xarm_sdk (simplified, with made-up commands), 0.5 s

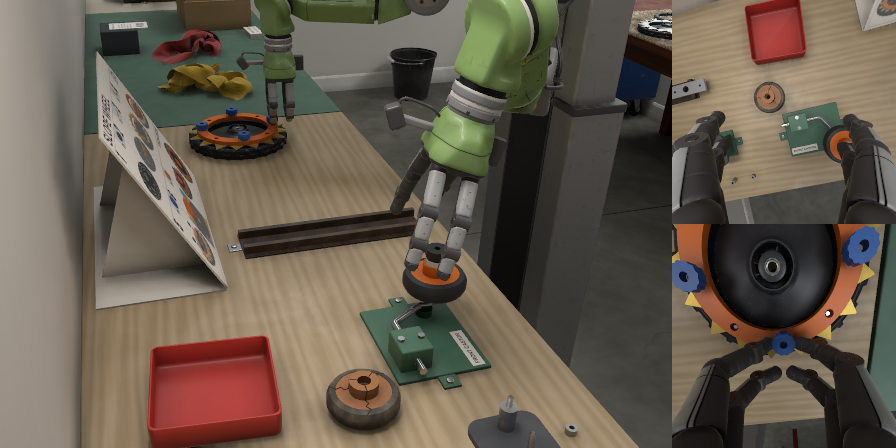R 375 -310 874, -1 0 -100, -12 -99 0, 20, tips 18 -18 146, 18 18 146, -18 10 143, -18 -11 143. L 399 527 1030, 32 -1 -95, -26 -96 -8, 126, tips 18 74 147, 18 -74 147, -18 -74 147, -18 74 147. Base. Camera 706 1192 1438, -26 -84 -48, -96 29 1
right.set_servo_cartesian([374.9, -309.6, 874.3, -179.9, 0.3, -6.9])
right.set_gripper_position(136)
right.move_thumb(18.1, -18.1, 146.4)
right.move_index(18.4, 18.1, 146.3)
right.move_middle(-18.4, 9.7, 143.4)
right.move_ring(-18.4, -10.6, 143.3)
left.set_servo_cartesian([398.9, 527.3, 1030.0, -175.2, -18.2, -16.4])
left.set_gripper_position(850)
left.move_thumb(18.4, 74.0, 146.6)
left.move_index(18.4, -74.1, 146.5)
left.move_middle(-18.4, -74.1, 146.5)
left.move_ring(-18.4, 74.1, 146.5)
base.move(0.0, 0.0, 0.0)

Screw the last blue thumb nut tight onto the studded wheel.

right.set_servo_cartesian([380.5, -300.2, 874.8, -179.9, 0.0, -44.5])
right.set_gripper_position(28)
right.move_thumb(18.9, 4.3, 137.3)
right.move_index(18.4, -11.0, 133.0)
right.move_middle(-18.4, -9.2, 135.0)
right.move_ring(-18.4, 8.5, 135.0)
left.set_servo_cartesian([398.9, 527.5, 1030.0, -175.2, -18.2, -16.4])
base.move(-0.2, -0.2, 0.0)
